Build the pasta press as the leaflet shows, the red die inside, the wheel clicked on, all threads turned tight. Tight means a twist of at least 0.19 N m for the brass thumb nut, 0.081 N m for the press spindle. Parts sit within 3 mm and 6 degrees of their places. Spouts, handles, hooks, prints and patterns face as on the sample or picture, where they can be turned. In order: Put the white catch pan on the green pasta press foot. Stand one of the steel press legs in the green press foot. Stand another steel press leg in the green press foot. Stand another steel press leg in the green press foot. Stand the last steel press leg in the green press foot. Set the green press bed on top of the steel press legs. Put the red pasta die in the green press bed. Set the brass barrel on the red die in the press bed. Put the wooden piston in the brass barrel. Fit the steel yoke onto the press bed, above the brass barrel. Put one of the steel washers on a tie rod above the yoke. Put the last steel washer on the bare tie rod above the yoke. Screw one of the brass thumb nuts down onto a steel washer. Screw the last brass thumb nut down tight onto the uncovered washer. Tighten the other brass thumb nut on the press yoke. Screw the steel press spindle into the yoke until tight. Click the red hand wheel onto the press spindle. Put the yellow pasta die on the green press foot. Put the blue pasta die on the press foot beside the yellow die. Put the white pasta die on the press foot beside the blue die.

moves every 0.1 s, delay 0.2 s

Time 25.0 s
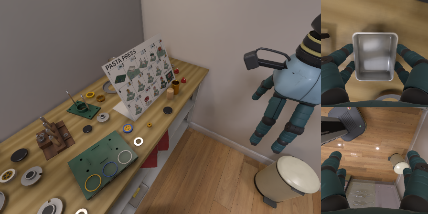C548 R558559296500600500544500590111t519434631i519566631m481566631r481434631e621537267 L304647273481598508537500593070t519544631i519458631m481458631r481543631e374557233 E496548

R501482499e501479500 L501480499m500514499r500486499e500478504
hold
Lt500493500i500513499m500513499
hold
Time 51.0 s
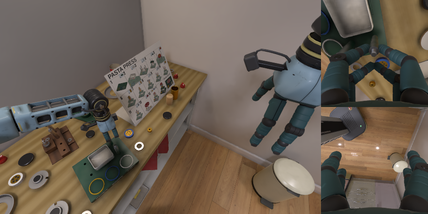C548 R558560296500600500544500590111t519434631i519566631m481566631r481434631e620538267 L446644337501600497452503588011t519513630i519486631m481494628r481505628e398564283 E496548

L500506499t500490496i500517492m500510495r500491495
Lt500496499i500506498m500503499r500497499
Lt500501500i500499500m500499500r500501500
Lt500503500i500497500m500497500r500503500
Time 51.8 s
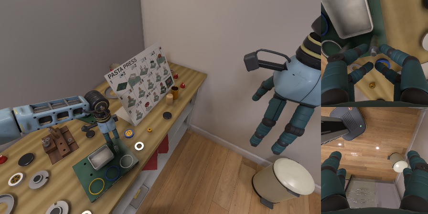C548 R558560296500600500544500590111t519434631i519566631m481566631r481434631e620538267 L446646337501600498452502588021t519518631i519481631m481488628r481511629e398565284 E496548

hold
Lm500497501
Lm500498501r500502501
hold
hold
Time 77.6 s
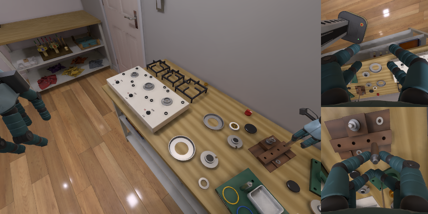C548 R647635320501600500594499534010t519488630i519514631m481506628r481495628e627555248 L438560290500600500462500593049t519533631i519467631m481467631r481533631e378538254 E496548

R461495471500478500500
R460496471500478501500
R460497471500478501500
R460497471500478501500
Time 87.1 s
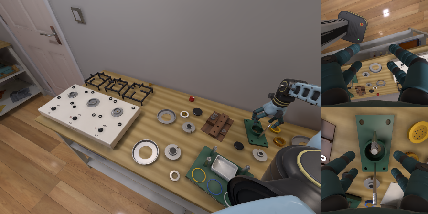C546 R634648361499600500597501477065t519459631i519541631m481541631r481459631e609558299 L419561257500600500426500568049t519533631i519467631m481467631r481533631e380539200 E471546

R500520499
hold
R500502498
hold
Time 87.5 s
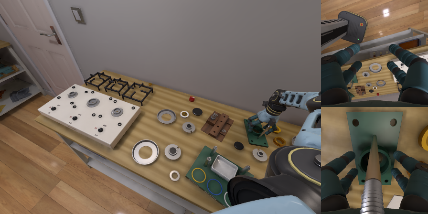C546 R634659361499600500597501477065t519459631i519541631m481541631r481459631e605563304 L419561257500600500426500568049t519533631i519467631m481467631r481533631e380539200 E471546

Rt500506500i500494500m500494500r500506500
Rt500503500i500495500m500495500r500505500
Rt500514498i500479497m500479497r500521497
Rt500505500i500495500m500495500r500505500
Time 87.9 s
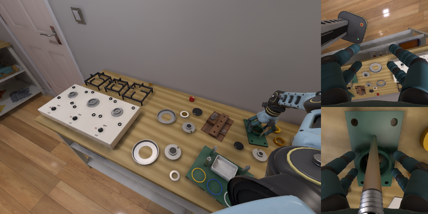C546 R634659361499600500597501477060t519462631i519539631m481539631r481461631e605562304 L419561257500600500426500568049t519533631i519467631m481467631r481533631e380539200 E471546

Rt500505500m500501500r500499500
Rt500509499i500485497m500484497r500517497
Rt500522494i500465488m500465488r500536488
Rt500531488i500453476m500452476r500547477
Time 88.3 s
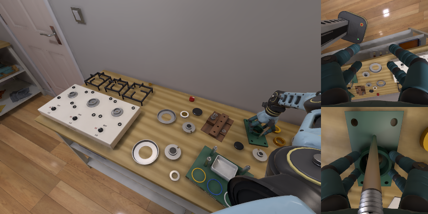C546 R634659361499600500597501477047t519468631i519532631m481533631r481467631e605562304 L419561257500600500427500568049t519533631i519467631m481467631r481533631e380539200 E471546

Rt500527491i500458481m500457481r500543481
Rt499522493i500464485m500463485r500537485
Rt499519495i500468489m500468489r500532489
Rt499516496i500471491m500471491r500529491
Rt499515497i500473492m500473492r500527492
Rt499514497i500475492m500474492r500526492
Ri500475493m500475493r500525493
hold
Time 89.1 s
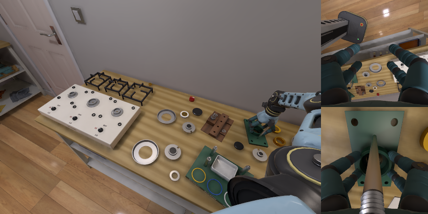C546 R634659361499600500597501477044t519469630i519530631m481531631r481469631e605562304 L419561257500600500426500568049t519533631i519467631m481467631r481533631e380539200 E471546

hold
R499498498
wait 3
R498490500
R496482502
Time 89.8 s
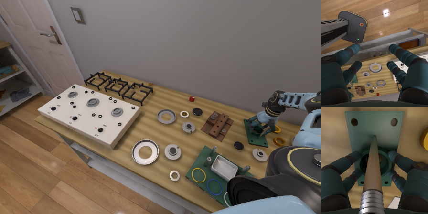C546 R634659361499600500597501477045t519469630i519530631m481531631r481469631e605562303 L419561257500600500427500568049t519533631i519467631m481467631r481533631e380539200 E471546

R490473509500496500500
R483468517501491500500
R472467527501486500500
R465470535500484500500
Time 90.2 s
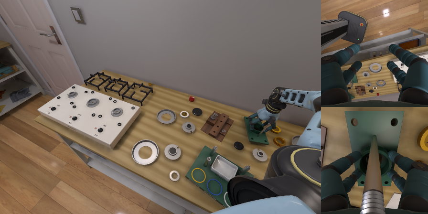C546 R631652364499600500598501481045t519469630i519531631m481531631r481469631e606560301 L418561257500600500426500568049t519533631i519467631m481467631r481533631e379539200 E471546

R458473538500482500500
R455476536500482500500
R451474522501481500500
R450472504501481500500
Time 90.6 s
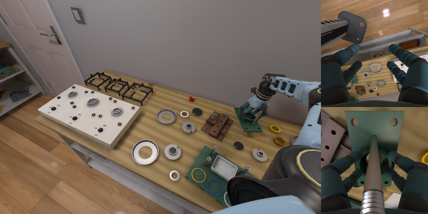C546 R618643376500600500600500502045t519469630i519531631m481531631r481469631e602559307 L418561257500600500426500568049t519533631i519467631m481467631r481533631e380539200 E471546

R451471483501481500500
R456472466500482500500
R461474455500482501500
R465476450500482501500e523499459
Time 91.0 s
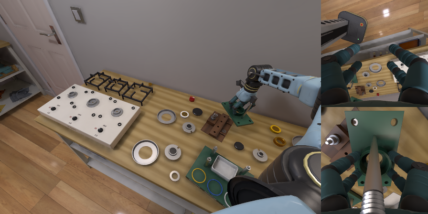C546 R602635374500600500597499524045t519469630i519531631m481531631r481469631e607556301 L419561257500600500426500568049t519533631i519467631m481467631r481533631e380539199 E471546

R469479447499483501500e521502457
R473481449499485501500e517504461
R482487462499490501500
hold
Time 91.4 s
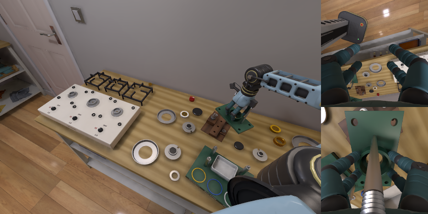C546 R591627358500600501590499544045t519469630i519531631m481531631r481469631e615556286 L419561257500600500427500568049t519533631i519467631m481467631r481533631e380539200 E471546

hold
hold
hold
hold
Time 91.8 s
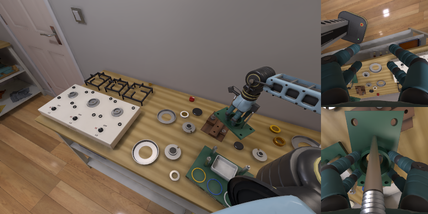C546 R589626354500600500588500547045t519469630i519531631m481531631r481469631e616557283 L419561257500600500427500568049t519533631i519467631m481467631r481533631e380539200 E471546

hold
R499497497
R499498497
hold
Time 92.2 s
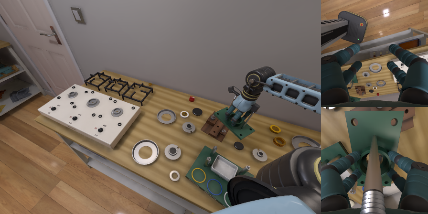C546 R589626353500600500588500547045t519469630i519531631m481531631r481469631e616557283 L419561257500600500426500568049t519533631i519467631m481467631r481533631e380539200 E471546

hold
hold
hold
Rt499513497i501476493m501475493r501524493 B497500502
B489500508
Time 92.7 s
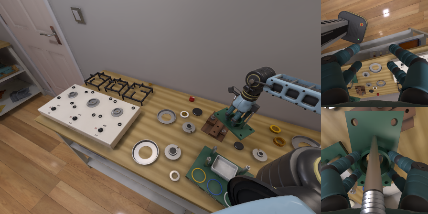C546 R588627353500600500588500547045t519469630i519531631m481531631r481469631e616557283 L419561257500600500427500568049t519533631i519467631m481467631r481533631e380539200 E471546

Ri501475493m501475493r501525493 B477501517
Rt499514497i501474492m501475493r501525493 B464501527
Ri501474492m501474492r501526493 B453501535
B444501541
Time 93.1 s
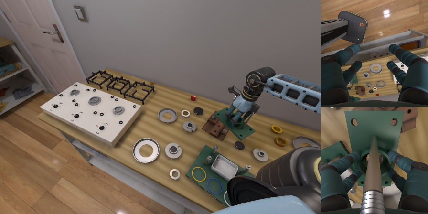C546 R589627352500600500588501547045t519469630i519530631m481531631r481469631e617557279 L419561256500600499426500568049t519533631i519467631m481467631r481533631e382539193 E471546

B438501545
Ri501474492m501474492r501526492 B435500548
Ri501474492m501474492r501526492 B434500550
Ri501474492m501474492r501526492 B434500549
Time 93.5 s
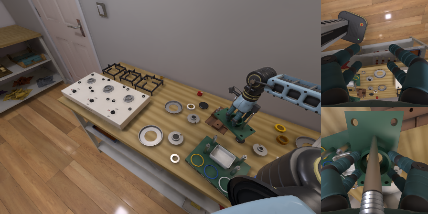C546 R589626353500600500588500547045t519469630i519530631m481531631r481469631e617557281 L419561257500600500426500568049t519533631i519467631m481467631r481533631e382539195 E471546

Ri501474492m501474492r501526492 B438500546
Ri501474492m501474492r501526492 B444500542
Ri501474492m501474492r501526492 B452500536
R499499501i501474492m501474492r501526492 B462501528
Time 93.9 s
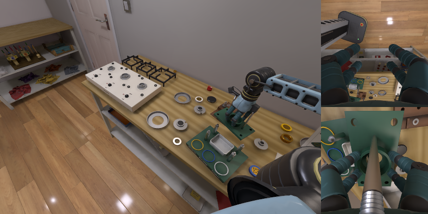C546 R588626353500600500588500547045t519469630i519530631m481531631r481469631e616557283 L419561258500600500427500568049t519533631i519467631m481467631r481533631e381539197 E471546

Ri501474492m501474492r501526492 B474501519
Ri501474492m501474492r501526492 B487501510
Ri501474492m501474492r501526492
Ri501474492m501474492r501526492
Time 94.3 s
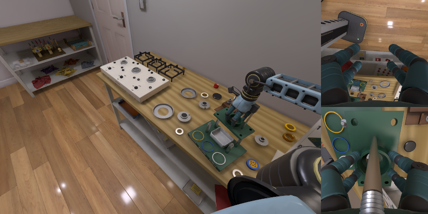C546 R588626354499600501588500547045t519469630i519530631m481531631r481469631e615557284 L418561258500600500427500568049t519533631i519467631m481467631r481533631e379539201 E471546

Ri501474492m501474492r501526492
Ri501474492m501474492r501526492
Ri501474492m501474492r501526492
Ri501474492m501474492r501526492
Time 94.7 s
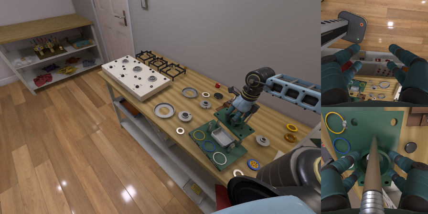C546 R589627353500600500588500547045t519469630i519530631m481531631r481469631e616557282 L419561257500600500427500568049t519533631i519467631m481467631r481533631e380539199 E471546

Ri501474492m501474492r501526492
Ri501474492m501474492r501526492
Ri501474492m501474492r501526492
Ri501474492m501474492r501526492
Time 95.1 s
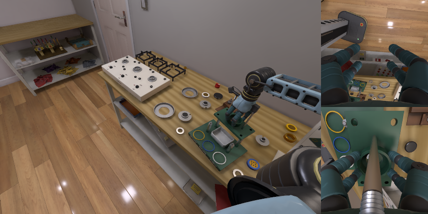C546 R588626353499600500588500547045t519469630i519530631m481531631r481469631e616557283 L419561257500600500426500568049t519533631i519467631m481467631r481533631e380539200 E471546

Ri501474492m501474492r501526492
Ri501474492m501474492r501526492
R500498498i501474492m501474492r501526492
R502503498500499500500i501474492m501474492r501526492
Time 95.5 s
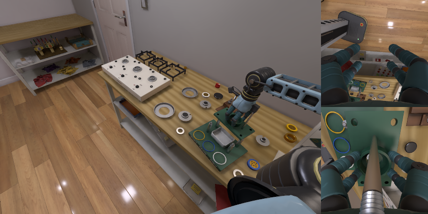C546 R588627353500600500588500547045t519469630i519530631m481531631r481469631e616557283 L419561257500600500426500568049t519533631i519467631m481467631r481533631e380539200 E471546

R504506498500497500500i501474492m501474492r501526492
R503505497i501474492m501474492r501526492
Ri501474492m501474492r501526492
Ri501474492m501474492r501526492
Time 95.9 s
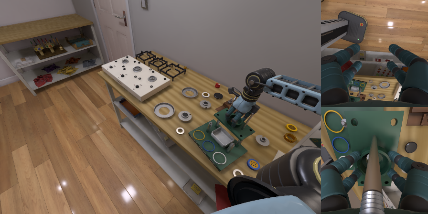C546 R589628353499600500587501549045t519469630i519530631m481531631r481469631e616557283 L419561257500600500426500568049t519533631i519467631m481467631r481533631e380539200 E471546

R500498498i501474492m501474492r501526492
Ri501474492m501474492r501526492
R498498498i501474492m501474492r501526492
R492500494i501474492m501474492r501526492
R485501490i501474492m501474492r501526492
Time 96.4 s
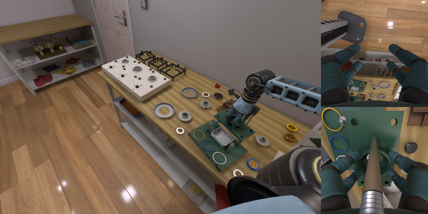C546 R590629353499600500587501550045t519469630i519530631m481531631r481469631e616557282 L419561257500600500426500568049t519533631i519467631m481467631r481533631e380539200 E471546

R480503487i501474492m501474492r501526492
R480503487i501474492m501474492r501526492
R485504491i501474492m501474492r501526492
R492504495i501474492m501474492r501526492
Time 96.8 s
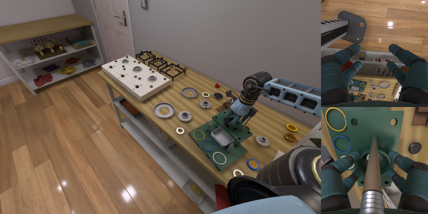C546 R585630350500600500587500550045t519469630i519530631m481531631r481469631e616556282 L419561257500600500427500568049t519533631i519467631m481467631r481533631e380539200 E471546

R497504498i501474492m501474492r501526492
R500503499i501474492m501474492r501526492
R500504499i501474492m501474492r501526492
R500504498i501474492m501474492r501526492
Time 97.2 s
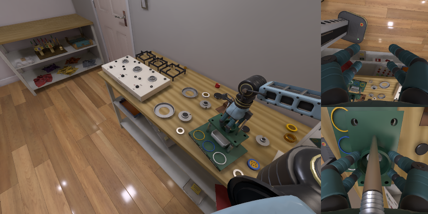C546 R582633349500600500587500550045t519469630i519530631m481531631r481469631e616556283 L419561257500600500426500568049t519533631i519467631m481467631r481533631e380539200 E471546

R500502498501500500500i501474492m501474492r501526492
R500500498i501474492m501474492r501526492
Ri501474492m501474492r501526492
Ri501474492m501474492r501526492
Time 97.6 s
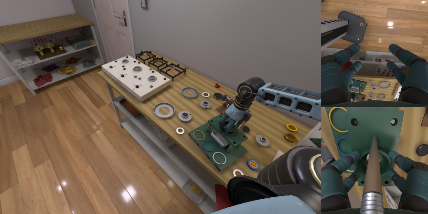C546 R582634349499600500587500550045t519469630i519530631m481531631r481469631e616556283 L419561257500600500427500568049t519533631i519467631m481467631r481533631e380539200 E471546

Ri501474492m501474492r501526492
Ri501474492m501474492r501526492
Ri501474491m501474492r501526492
Ri501474491m501474492r501526492
R499497499i501474492m501474492r501526492
Ri501474492m501474492r501526492
Ri501474492m501474492r501526492
Ri501474492m501474492r501526492
Ri501474492m501474492r501526492
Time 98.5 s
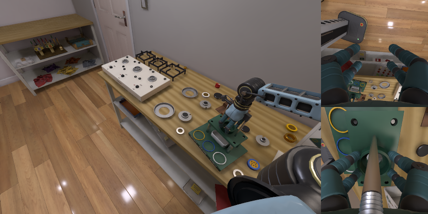C546 R582635349499600501587500550045t519469630i519530631m481531631r481469631e616556283 L419561257500600500426500568049t519533631i519467631m481467631r481533631e380539200 E471546

Ri501474492m501474492r502526492
R500500499i501474492m502474492r502526492
R500503499i501475493m501475493r501525493
R500505498t500507499i501488498m501488498r501512498
R500503498t500499500i500501500m500501500r500499500
Rt500498500i500502500m500502500r500498500
Rt500496500i500504500m500504500r500496500
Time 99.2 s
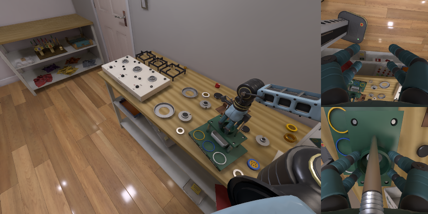C546 R582636349499600501587500550046t519469630i519531631m481532631r481468631e616556284 L419561257500600500426500568049t519533631i519467631m481467631r481533631e380539200 E471546

Rt500492500i500508500m500508500r500492500
Rt500491501i500509500m500508500r500492500
Rt500495501i500506500m500505500r500495500
Rt500499500i500502500r500499500
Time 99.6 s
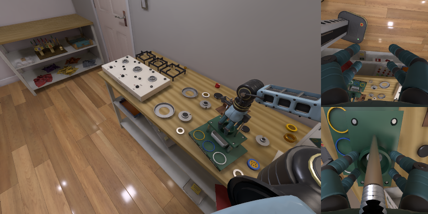C546 R582636349499600501587500550058t519462631i519537631m481537631r481462631e616556284 L419561257500600500426500568049t519533631i519467631m481467631r481533631e380539200 E471546

hold
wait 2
R500485499
R500470499
R500454499e503504489
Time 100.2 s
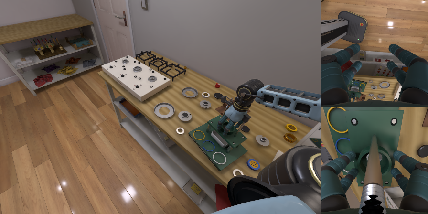C546 R582635349499600501587500550065t519460631i519541631m481540631r481460631e616556284 L419561257500600500427500568049t519533631i519467631m481467631r481533631e380539200 E471546

R500445498
R500439498
R500439498499501500500t500501500i500499500m500499500r500501500
R504445500499505500500t500505500i500493500m500493500r500507500
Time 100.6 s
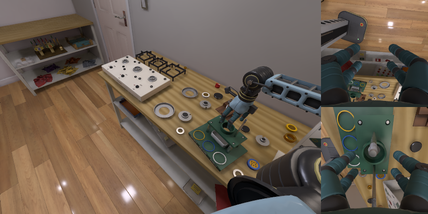C546 R582618349499600501587500550065t519460631i519541631m481540631r481460631e617557280 L419561257500600500427500568049t519533631i519467631m481467631r481533631e380539200 E471546

R509454501499509500500t500501500i500499500m500499500r500501500
R513465502499514500500
R514474503500518500500i500502500
R515479503500521500500
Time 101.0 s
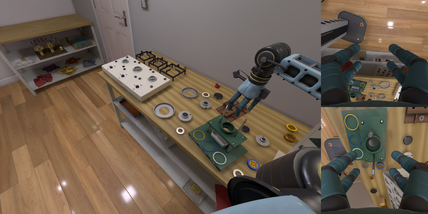C546 R585601349499600501591500542060t519462631i519538631m481538631r481462631e617556280 L419561258500600500427500568049t519533631i519467631m481467631r481533631e380539200 E471546

R515482503500522500500e499503502
R516482503500522500500
R516482503500521500500
R518481503500520499500
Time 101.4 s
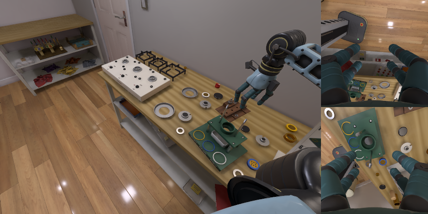C546 R590595351499600501598501517062t519461631i519539631m481539631r481461631e617557280 L419561257500600500426500568049t519533631i519467631m481467631r481533631e380539200 E471546

R518481503500518499500
R513486502500512499500
R506492500500506500500
hold
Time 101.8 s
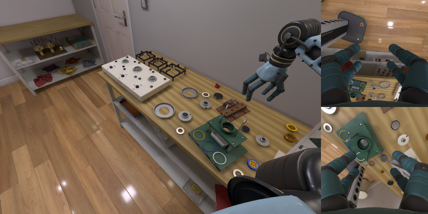C546 R596589352499600501600501496062t519461631i519539631m481539631r481461631e617556281 L419561257500600500427500568049t519533631i519467631m481467631r481533631e380539200 E471546

R500499499
hold
B499499499
B493494495
B482484488
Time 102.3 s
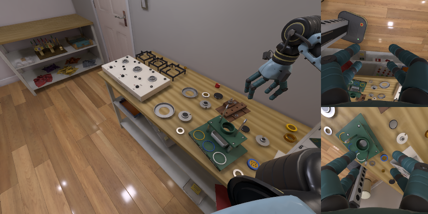C546 R597588352499600501600501494062t519461631i519539631m481539631r481461631e617556281 L419561257500600500427500568049t519533631i519467631m481467631r481533631e380539200 E471546

B471473480
R508501496500500501500 B462466474
B459464471
B461466473
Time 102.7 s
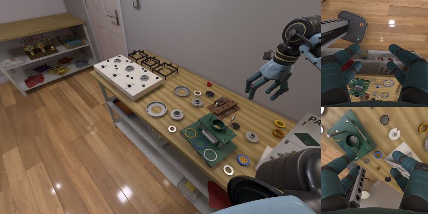C546 R598588352500600501600500494062t519461631i519539631m481539631r481461631e619556280 L420561257500600500426500568049t519533631i519467631m481467631r481533631e382539199 E471546

B469472478
B480482486
B491492493
B492491493
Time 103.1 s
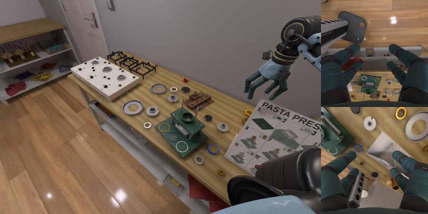C546 R595589352498600501600502494062t519461631i519539631m481539631r481461631e614556282 L418561257499600500427499568049t519533631i519467631m481467631r481533631e377539200 E471546

B484481487
R504501500 B473469479
B466461474
B464458472
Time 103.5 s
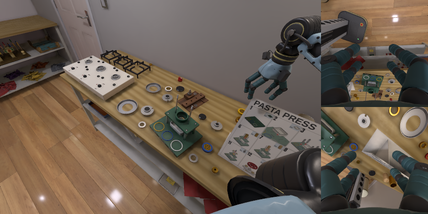C546 R598587352501600501600499494062t519461631i519539631m481539631r481461631e622556280 L420562257501600500426501568049t519533631i519467631m481467631r481533631e385539199 E471546

B466461474
B474470480
B485483488
B494492494
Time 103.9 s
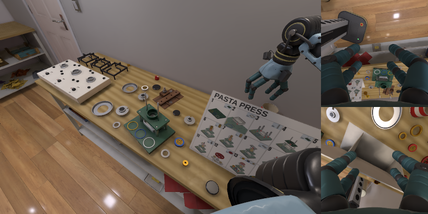C546 R595589352498600501600502494062t519461631i519539631m481539631r481461631e613556282 L418560257499600500427499568049t519533631i519467631m481467631r481533631e376539200 E471546

B492489492
B484477485
B475464477
B470457473
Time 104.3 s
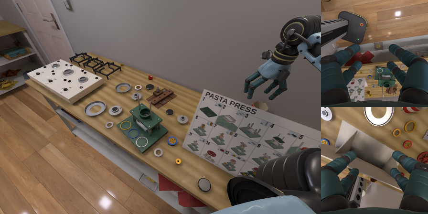C546 R598587352501600501600499494062t519461631i519539631m481539631r481461631e621556281 L419562258501600500426501568049t519533631i519467631m481467631r481533631e385539200 E471546

B469455471
B472459474
B479469481
B488483489
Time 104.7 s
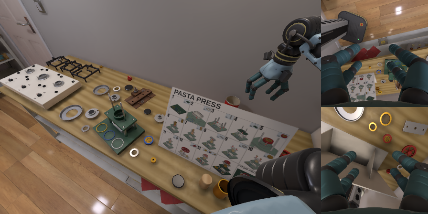C546 R596589352498600501600502494062t519461631i519539631m481539631r481461631e614556281 L418560257499600500426499568049t519533631i519467631m481467631r481533631e377539200 E471546

hold
hold
hold
hold
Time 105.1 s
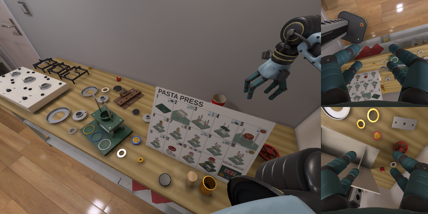C546 R596588352499600501600501494062t519461631i519539631m481539631r481461631e616556282 L418561257500600500426500568049t519533631i519467631m481467631r481533631e380539200 E471546

hold
hold
hold
hold
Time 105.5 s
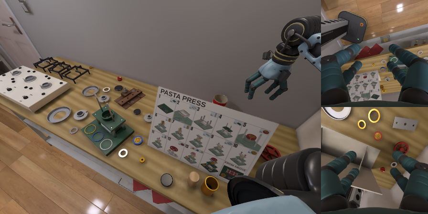C546 R597588352499600501600501494062t519461631i519539631m481539631r481461631e616556281 L419561257500600500426500568049t519533631i519467631m481467631r481533631e379539200 E471546

hold
hold
hold
hold
